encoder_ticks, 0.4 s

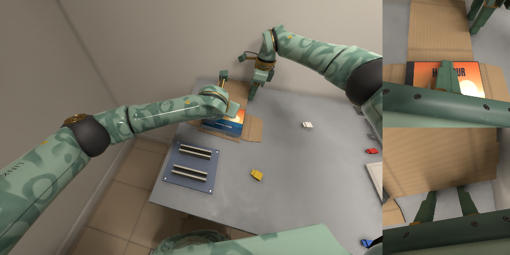R joints 98 37 -92 54 -120 105 -75, 632 -344 15, -7 4 -100, 85 -52 -8, 40. L joints 82 -5 -85 81 51 -70 -108, 557 -204 38, 56 -50 -66, -66 -75 1, 0. Torso joints 223. Base. Head -9 53. Camera 188 -11 428, 59 -9 -80, -15 -99 0
3162,2473,1002,2666,679,3242,1198,40,2978,1990,1080,2974,2623,1255,823,0,223,0,0,2048,1950,2655

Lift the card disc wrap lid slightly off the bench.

3145,2499,1042,2670,732,3201,1106,40,2974,1983,1073,2951,2635,1262,809,0,223,0,0,2048,1951,2655
